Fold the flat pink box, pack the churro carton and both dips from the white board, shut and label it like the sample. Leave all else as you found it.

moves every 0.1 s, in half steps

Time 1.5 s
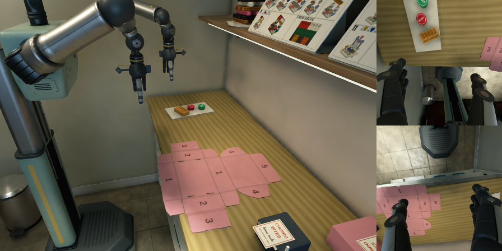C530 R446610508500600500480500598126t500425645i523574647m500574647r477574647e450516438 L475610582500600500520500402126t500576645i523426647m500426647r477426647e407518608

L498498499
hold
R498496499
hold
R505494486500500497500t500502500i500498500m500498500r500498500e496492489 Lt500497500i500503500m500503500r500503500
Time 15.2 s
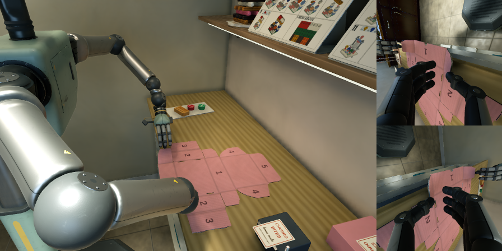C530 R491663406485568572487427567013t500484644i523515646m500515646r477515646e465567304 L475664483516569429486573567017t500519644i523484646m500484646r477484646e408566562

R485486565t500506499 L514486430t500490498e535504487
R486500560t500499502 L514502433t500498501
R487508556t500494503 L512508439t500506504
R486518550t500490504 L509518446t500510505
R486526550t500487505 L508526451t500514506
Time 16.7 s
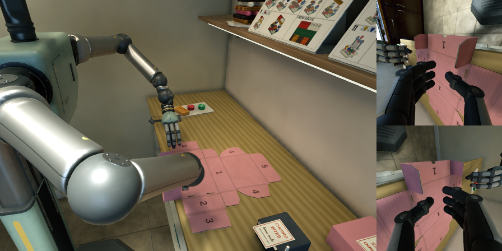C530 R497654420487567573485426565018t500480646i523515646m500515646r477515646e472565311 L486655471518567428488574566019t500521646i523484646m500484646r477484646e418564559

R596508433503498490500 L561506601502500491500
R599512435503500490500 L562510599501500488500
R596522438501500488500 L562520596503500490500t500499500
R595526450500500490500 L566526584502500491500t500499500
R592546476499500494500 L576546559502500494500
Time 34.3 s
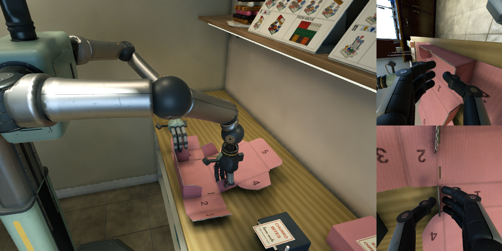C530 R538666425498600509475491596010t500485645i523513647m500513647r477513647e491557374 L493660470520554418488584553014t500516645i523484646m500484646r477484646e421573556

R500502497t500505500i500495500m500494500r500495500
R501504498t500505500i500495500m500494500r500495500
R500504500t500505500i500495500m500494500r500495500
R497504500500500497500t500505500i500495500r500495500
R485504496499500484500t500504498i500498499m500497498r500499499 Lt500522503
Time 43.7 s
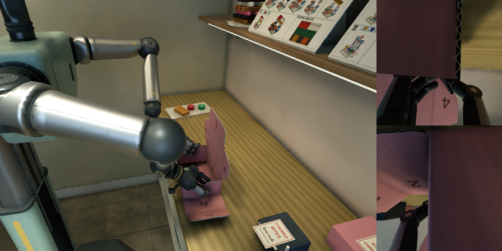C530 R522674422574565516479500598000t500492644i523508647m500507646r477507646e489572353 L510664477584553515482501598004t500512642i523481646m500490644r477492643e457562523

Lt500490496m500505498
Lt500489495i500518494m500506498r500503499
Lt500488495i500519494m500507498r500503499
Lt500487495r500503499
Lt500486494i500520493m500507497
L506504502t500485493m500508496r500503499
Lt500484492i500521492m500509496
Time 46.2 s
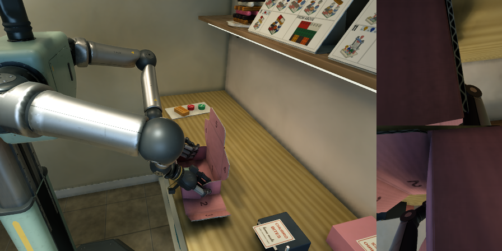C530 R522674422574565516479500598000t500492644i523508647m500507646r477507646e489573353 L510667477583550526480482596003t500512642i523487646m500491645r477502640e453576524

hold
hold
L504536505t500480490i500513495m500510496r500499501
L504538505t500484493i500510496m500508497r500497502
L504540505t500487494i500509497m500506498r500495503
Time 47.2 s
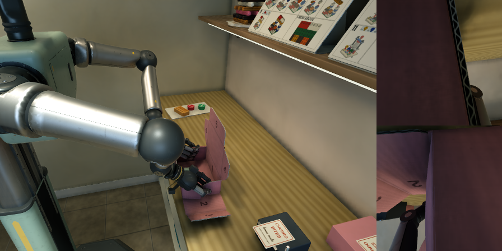C530 R522674422574565516479500598000t500492644i523508647m500507646r477507646e489573353 L510668476583549526480481596006t500515644i523488645m500491644r477502639e454577523

Lt500490497m500502500
R499524502t500507497i500496498m500495498r500497498 Lt500491497
R499518502t500501500i500499500m500499500r500499500 L502530507
R499514502t500499500i500501500m500501500r500501500 L502526507
R499510504 L502522507i500504499r500491506
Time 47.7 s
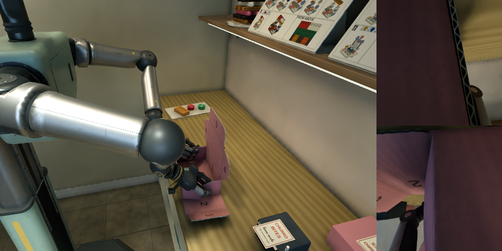C530 R522674422574565516479500598001t500490644i523509647m500508647r477508646e489573353 L510668476583550526481481596006t500515644i523488646m500491645r477502639e454577523

R499506504t500499500i500501500m500501500r500501500 L502520507
R498502506i500501500m500501500r500501500
R497496508501498496500t500496500i500504500m500504500r500504500
R495484506499500507500t500490500i500508499m500508500r500508500
R495472506498502516500t500488500i500511499m500511500r500511500
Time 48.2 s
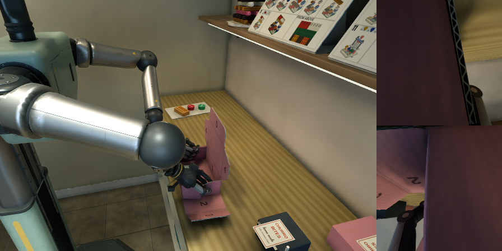C530 R521672423572568515479500598012t500484644i523514647m500514647r477514646e488573351 L510668476583550526481481596006t500515644i523488646m500491645r477502639e453577524

R498466503496504522500t500487501i500512500m500512500r500512501
R498460499496502528500t500489500i500510500m500511500r500511500e496492479
R496446495500498538500t500493500r500507500e500462467
R497434488506494545500r500504500
R501434473510490546500
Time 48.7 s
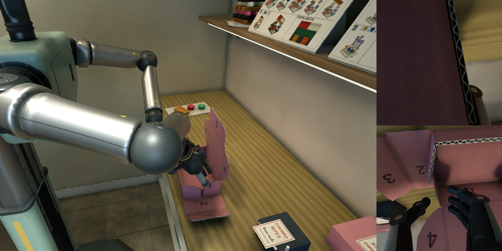C530 R519658421546587518478492597036t500472645i523526646m500526647r477526646e487568341 L510668476583550526481481596006t500515644i523488646m500491645r477502639e453577524

R505442461518488545500i500501500
R512452449526488541500
R518460435529488538500
R520472419527490537500
R523486409523492533500
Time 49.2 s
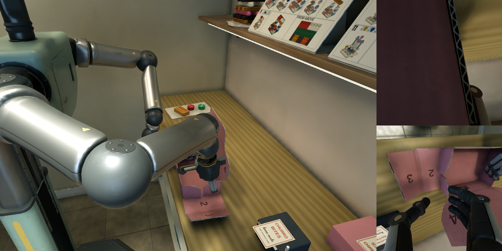C530 R521648406513591539475465590037t500472645i523526646m500527647r477526646e476562317 L510668476582550526481481596006t500515644i523488646m500491645r477502639e453577524

R521508402513496525500e474496459
R521524402505498519500
R521530402501500518500 L501520508
R516544408499500517500
R512568433499500512500
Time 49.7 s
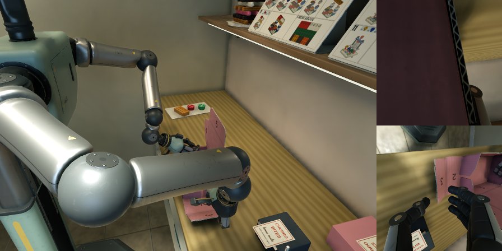C530 R526654379494589545482454587037t500472645i523526646m500527647r477526646e471562310 L510668476582550526481481596006t500515644i523488646m500491645r477502639e453577524

R507590462498500506500
R502600491
R499588504
R498552506
hold
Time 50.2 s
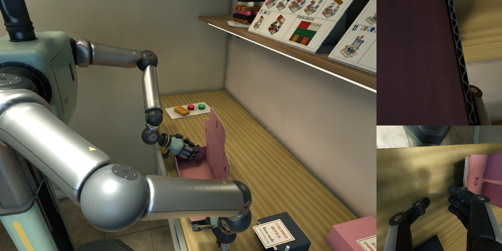C530 R527675374492589545483454587037t500472645i523526646m500527647r477526646e474572315 L510668476582550526481481596006t500515644i523488646m500491645r477502639e453577524

R500498503500500500500
hold
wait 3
R502500504
Re508494506
hold
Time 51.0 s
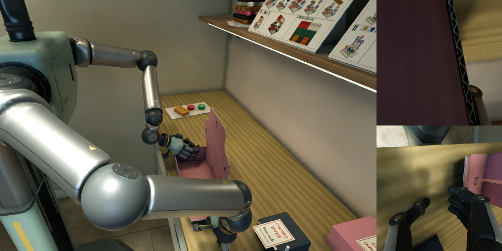C530 R527675375491589545483454587037t500472645i523526646m500527647r477526646e474572316 L510668476583550526481481596006t500515644i523488646m500491645r477502639e453577524

hold
hold
R495502526
R490504548504500501500
R490502558513500503500
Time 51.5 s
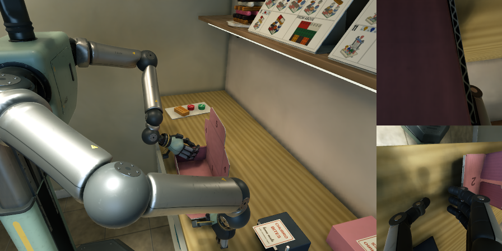C530 R527675379492588546483453587036t500472645i523526646m500526646r477522645e474572316 L510668477582550527480481596006t500515644i523488646m500491645r477502639e453577524

R490506565522498504500r500505501
R487512571525498507500r500506502
R487522571525498510500r500505502
R497508566527500508500
R493500555526500505500r500502501
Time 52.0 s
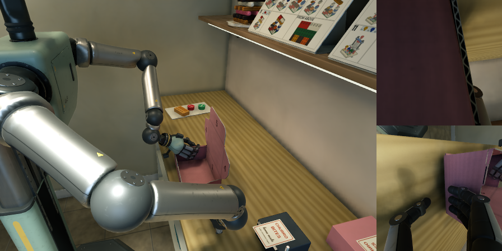C530 R525675394488575565486434574035t500474644i523526646m500526647r477527647e474580320 L511668478582550527480481596006t500516644i523489646m500492645r477503639e453577524

R492500549525500504500t500498501 L498520499
R491500544520500503500t500497501
R494500531512500501500r500505501
R497498513t500497501
R498488506
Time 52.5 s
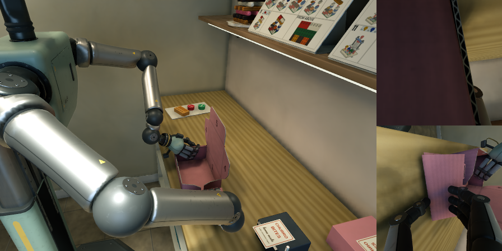C530 R523675403486563576488422562037t500472645i523526646m500526647r477527647e474585321 L511668478582550527480481596006t500516644i523489646m500492645r477503639e453577524

R499476507t500498501
R501460516497500500500
R499448527496500499500
R498448539496498499500t500502500
R496456550496498499500t500503499r500500499e514478511
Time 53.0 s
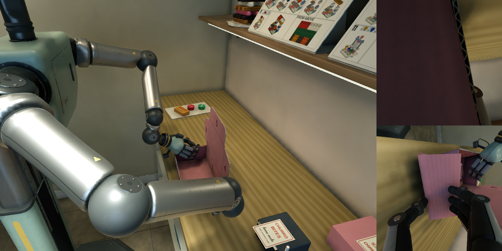C530 R523666406486565575488424564041t500467646i523526646m500526647r477528647e474580319 L511668477582550527480480596006t500516644i523489646m500492645r477503639e453577524

R495468562t500508498i500498500m500497500r500496499e518484519
R492482565494500498500t500508498e519494525
R491496557475500496500
R493504545458500492500t500505499i500498499m500497499r500497499
R493510532447500489500i500497500r500497500
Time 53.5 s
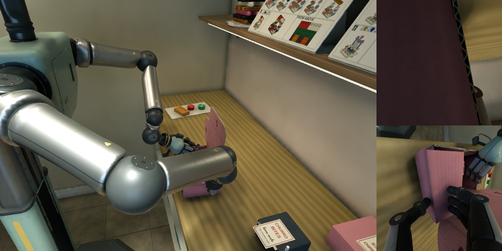C530 R521661422488578562485437576033t500474644i523524646m500525647r477525646e480576328 L511668478582550527480480596006t500516644i523489646m500492645r477503639e453577524

R495514519443500489500t500503500
R497518513443500489500t500502500m500498500
R500520510443500489500t500500501i500499500
R501520508443500489500t500498500r500501500
R499518507446500491500i500501500m500501500
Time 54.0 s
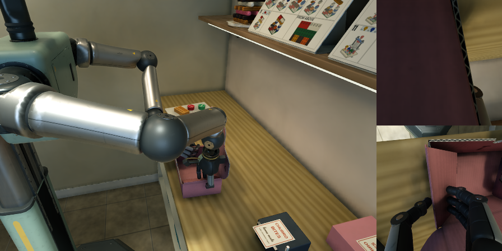C530 R520666425497599516481484597029t500476644i523523646m500522646r477523646e490568354 L511668478582550527480481596006t500516644i523489646m500492645r477503639e453577524

R500512503465500493500t500498500
Rr500501500
R502502494i500501500
Rt500499500
R501502496499500494500t500501500i500499500m500499500r500499500e502494501
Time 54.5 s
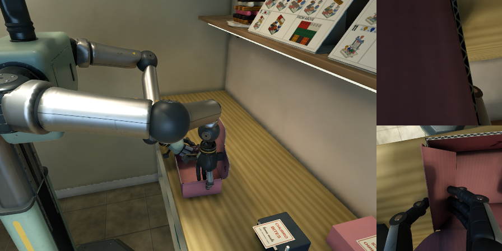C530 R520667426500600501481499598033t500474644i523524646m500524646r477525646e491567365 L511668478582550527480481596006t500516644i523489646m500492645r477503639e453577524

R501498496504500472500t500504500i500497500m500497500r500498500
R501494493509500449500
R500492490512500436500m500498500
R500492490513500434500
R501492493514500433500i500496499e493516467
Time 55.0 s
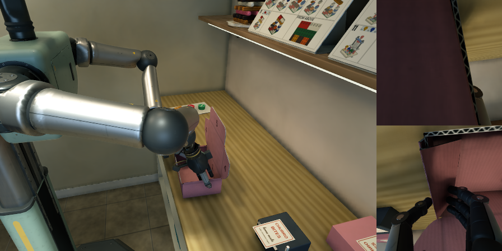C530 R521665425543590508481500598026t500477644i523526647m500522646r477523646e490567352 L511668478582550527480481596006t500516644i523489646m500492645r477503639e453577524

R502494494514500433500e493520487
R502494494513500431500t500502500i500494499m500498500r500497500
R502494491511500437500i500494499e505494539
R502496491506500459500m500498500
R505498494t500502500i500493499m500498500r500498500
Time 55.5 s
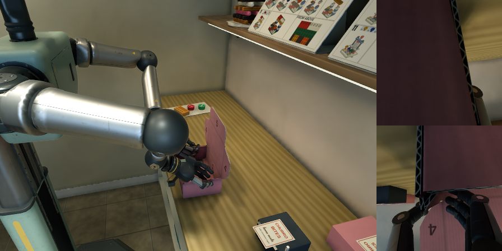C530 R522663424582554516481499598023t500479644i523525647m500520646r477520646e490568356 L511668477582550527480481596006t500516644i523489646m500492645r477503639e453577524

R504502495t500503499i500492499m500498500r500498500
R504502495498500499500t500504499i500491499m500497500r500498500
Rt500505498i500490498m500497499r500497499
Rt500505499i500489498m500497499r500497499
Rt500505499i500489498m500497499r500497499
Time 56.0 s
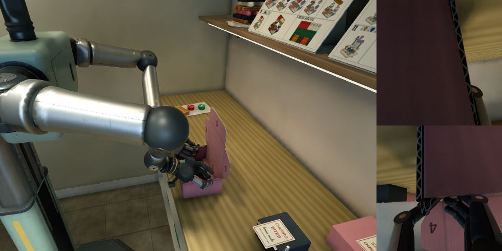C530 R522663424583553516481499598016t500483643i523525647m500517645r477517646e490567357 L511668477583550527480481596006t500516644i523489646m500492645r477503639e453577524

Rt500504499i500488498m500497500r500497500
R504504495t500504499i500487498m500497500r500497500
Rt500505499i500487497m500496500r500496500
Rt500506498i500486496m500496499r500496499
Rt500506498i500485496m500496499r500496499
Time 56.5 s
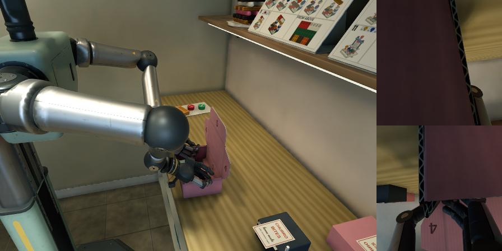C530 R522663424583553516481499598005t500489642i523523648m500512645r477512645e490567357 L511668477583550527480481596006t500516644i523489646m500492645r477503639e453577524

Rt500507498i500484496m500496499r500496499
Rt500507497m500495499
Rt500508497i500484495r500497499
Rt500509496i500483495m500494498r500497499
R504500498t500510496i500482495m500493498r500497499
Ri500482494r500497499
Rt500512495i500481494m500493497
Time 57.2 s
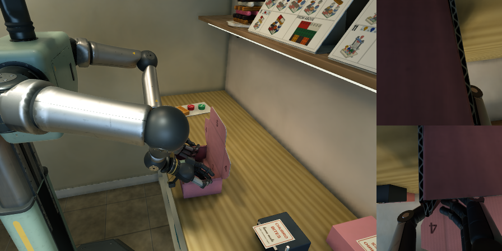C530 R522663424583553516481499598002t500490642i523520648m500510645r477506643e490567357 L511668477583550527480481596006t500516644i523489646m500492645r477503639e453577524

Rt500513494m500492497r500497499
Rt500514494i500480494m500491497
Rt500514493i500480493r500497499
Rt500515493i500479493m500490496
R502500497t500516492i500478492m500489495r500498499
hold
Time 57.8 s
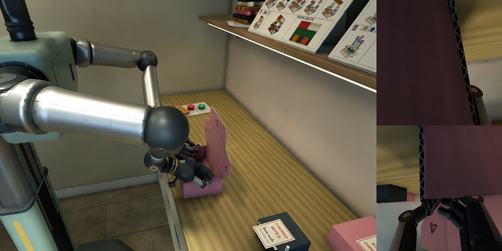C530 R522663423583553516481499598001t500491642i523520648m500510646r477502642e490567357 L511668477583550527480481596006t500516644i523489646m500492645r477503639e453577524

Rt500517491i500477492m500488495r500498500
hold
Rt500519490i500476491m500487494r500498499
hold
R503506500494500498500
R503514500487500497500
R503520500484500498500
